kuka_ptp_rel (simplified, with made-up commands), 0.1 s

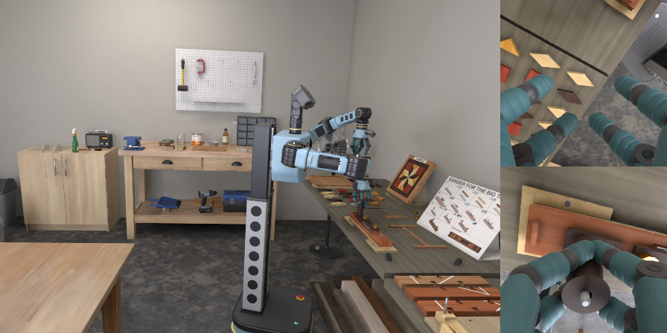R joints 85 8 -95 92 -98 86 -37, 413 48 107, 4 -3 -100, 53 -85 5, 0, tips 20 2 128, 19 11 133, -19 0 127, -19 -8 132. L joints 121 63 -92 113 114 -107 100, 394 251 347, 0 -1 -100, -69 -73 0, 48, tips 19 32 131, 19 -32 131, -19 -13 131, -19 12 131. Torso joints 679. Base. Camera 236 -1767 660, -22 95 -21, 97 23 4

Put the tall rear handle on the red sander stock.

R: PTP_REL {A1 -0.01, A2 0.01, A3 0.00, A4 -0.05, A5 0.01, A6 -0.01, A7 -0.05}
L: PTP_REL {A1 -0.02, A2 -0.05, A3 -0.02, A4 -0.06, A5 -0.02, A6 0.01, A7 -0.02}
L: GRIP(48.2)
